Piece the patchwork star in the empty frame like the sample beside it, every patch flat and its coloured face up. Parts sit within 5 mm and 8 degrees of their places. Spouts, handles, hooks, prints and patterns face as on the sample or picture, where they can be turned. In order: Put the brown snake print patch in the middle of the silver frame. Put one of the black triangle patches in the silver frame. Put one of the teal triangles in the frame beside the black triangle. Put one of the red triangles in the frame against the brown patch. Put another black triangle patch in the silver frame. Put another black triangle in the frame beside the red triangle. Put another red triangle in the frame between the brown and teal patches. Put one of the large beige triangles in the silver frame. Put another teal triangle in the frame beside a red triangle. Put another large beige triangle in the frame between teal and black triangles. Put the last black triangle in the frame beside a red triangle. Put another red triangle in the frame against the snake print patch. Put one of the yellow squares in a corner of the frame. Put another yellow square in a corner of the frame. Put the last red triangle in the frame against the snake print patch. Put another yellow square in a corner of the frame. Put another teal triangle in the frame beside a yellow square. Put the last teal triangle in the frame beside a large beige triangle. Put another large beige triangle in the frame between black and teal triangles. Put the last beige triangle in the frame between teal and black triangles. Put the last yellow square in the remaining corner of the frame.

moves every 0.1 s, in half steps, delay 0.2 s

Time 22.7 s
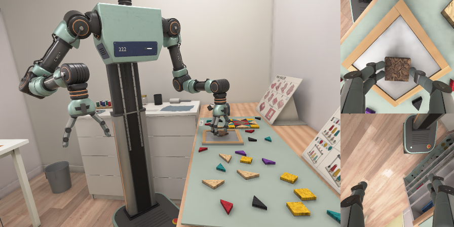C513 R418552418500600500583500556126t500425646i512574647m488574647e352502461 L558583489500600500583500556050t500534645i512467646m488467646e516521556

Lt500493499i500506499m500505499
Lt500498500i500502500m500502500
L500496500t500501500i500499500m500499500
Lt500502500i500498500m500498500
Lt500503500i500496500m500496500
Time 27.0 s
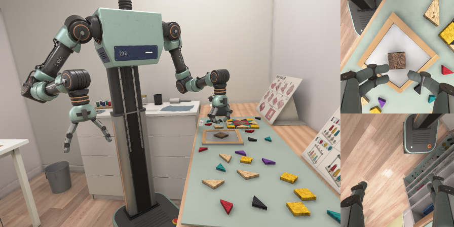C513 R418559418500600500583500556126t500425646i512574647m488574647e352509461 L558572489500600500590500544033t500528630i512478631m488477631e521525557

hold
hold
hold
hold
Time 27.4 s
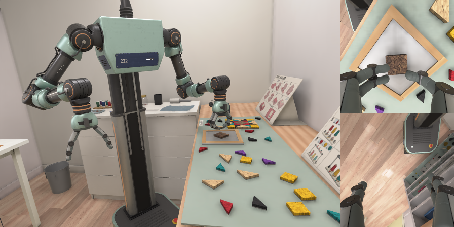C513 R418565418500600500583500556126t500425646i512574647m488574647e351515460 L558578489500600500590500544029t500524630i512478631m488478631e521532558

hold
L518500518
L541502538500502500500
L561506556500504500500
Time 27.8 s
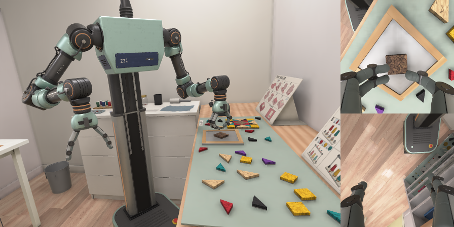C513 R418565418500600500583500556126t500425646i512574647m488574647e351515461 L558578489500600500590500544029t500524630i512478631m488478631e521532558

L574508567498506500500
L581506572
R498498502 L581504572500504500500
L580504570500504500500
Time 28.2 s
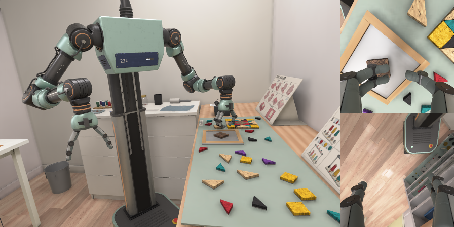C513 R418565418500600500583500556126t500425646i512574647m488574647e352515461 L568579497500600500591500542029t500524630i512478631m488478631e535523570

L580504570500506500500
L578506570
L579506572500504500500
L580506570500506500500
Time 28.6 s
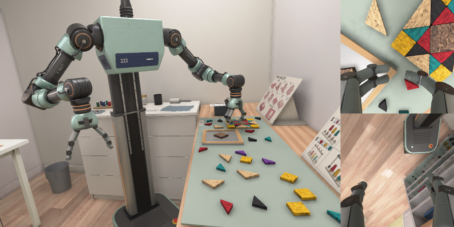C513 R418565418500600500583500556126t500425646i512574647m488574647e351515460 L587580513500600500592500539029t500524630i512478631m488478631e550506582

L580504570500506498500
L579504572500504498500
L578502570500504498500
L578500570500504500500
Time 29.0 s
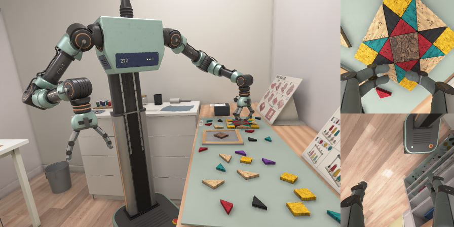C513 R418565418500600500583500556126t500425646i512574647m488574647e351515460 L604582528499600500594501535029t500524630i512478631m488478631e558494585

L580498570500504500500
L581498572500504498500
L578500568500506498500
L568506561
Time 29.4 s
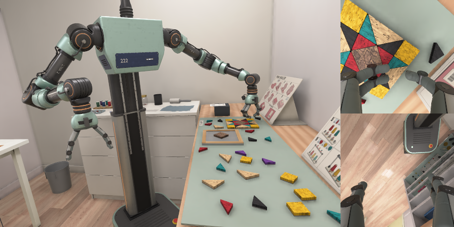C513 R418565418500600500583500556126t500425646i512574647m488574647e351515461 L619582541499600500594501533029t500524630i512478631m488478631e561492583

L554514549502504498500
L531512529
L513506513
L501500506
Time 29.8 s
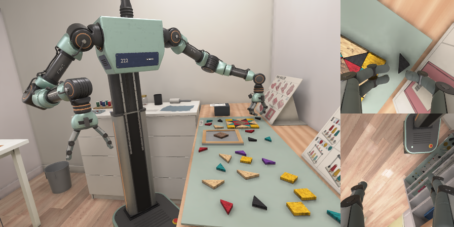C513 R418565418500600500583500556126t500425646i512574647m488574647e351515461 L636584555500600499595501530029t500524630i512478631m488478631e564496573

L498498502500500500500
hold
hold
hold
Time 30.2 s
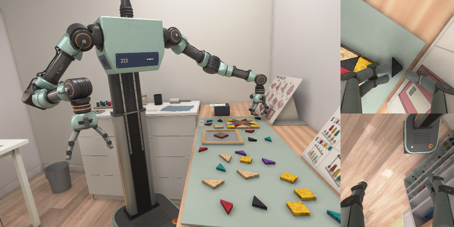C513 R418565418500600500583500556126t500425646i512574647m488574647e351515461 L638585557500600500596500529029t500524630i512478631m488478631e565497570

hold
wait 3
L498508502
L498518502
L498520500
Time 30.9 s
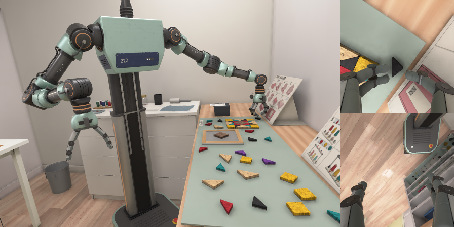C513 R418565418500600500583500556126t500425646i512574647m488574647e351515461 L638585557500600500596500529029t500524630i512478631m488478631e565497569

L498516500t500497500i500504500m500505500
Lt500496500i500505500
Lt500496500i500505500m500505500
Lt500496500i500505500m500505500
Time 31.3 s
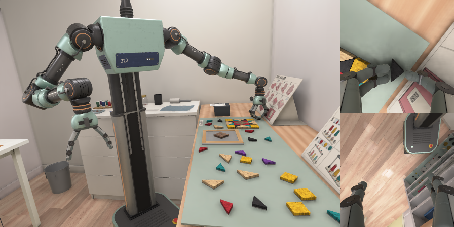C513 R418565418500600500583500556126t500425646i512574647m488574647e351515461 L638589557499600500596501529029t500524630i512478631m488478631e565499565

Lt500502500i500501500m500506500
Lt500500499i500501499m500501499
Lt500498497i500502498m500501498
hold
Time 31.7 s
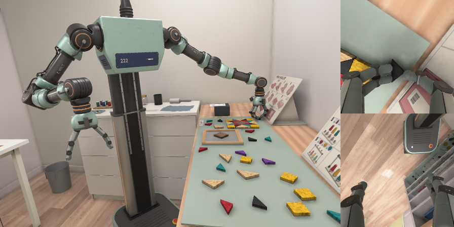C513 R418565418500600500583500556126t500425646i512574647m488574647e351515461 L638589557500600500596500529020t500520630i512483631m488483631e565500565

Lt500495498i500504499m500503499
L498496500
L498492500i500505499m500504499
L498488502500500498500t500494498
